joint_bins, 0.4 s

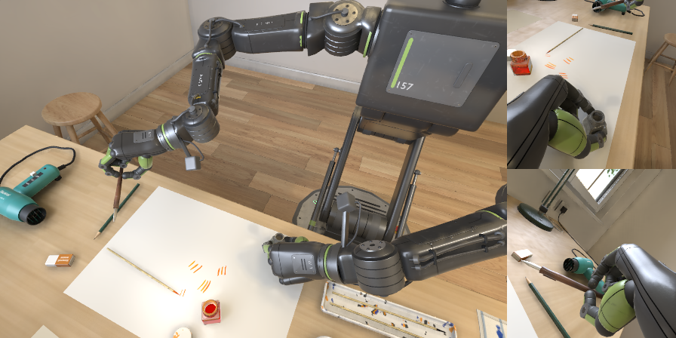R joints 54 77 -68 102 5 -74 94, 521 -569 100, 33 -47 -82, 54 -61 57, 0, tips 18 35 107, 19 53 108, 7 44 67, -10 42 60, -22 40 54. L joints 69 -2 -83 50 117 -48 -8, 482 -201 17, -53 -41 -74, -61 79 0, 15, tips 16 -25 124, 15 -64 126, 6 -45 62, -10 -43 56, -22 -42 51. Torso joints 301. Camera 780 -129 559, -63 -28 -72, -41 91 1

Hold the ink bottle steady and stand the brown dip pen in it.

121 137 120 154 81 138 117 0 128 128 128 128 128 128 128 128 128 128 128 128 128 128 128 128 128 128 128 128 128 128 1 128 128 128 128 128 128 128 128 128 128 128 128 128 128 128 128
